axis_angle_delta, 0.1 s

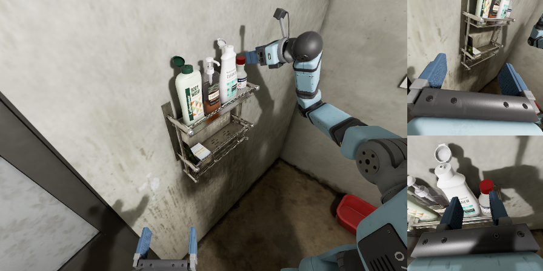R 349 -642 1613, 68 -66 -33, -70 -72 0, 49. L 600 -118 1429, 1 -100 0, -100 -1 0, 94. Camera 486 16 1867, 8 -72 -69, -100 -3 -8

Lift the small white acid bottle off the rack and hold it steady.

right position: -1.9 -1.2 -1.9; rotation: 0.37 0.80 -0.47 1.2
left position: 0.0 -0.2 -2.9; rotation: -0.99 -0.11 -0.01 0.1
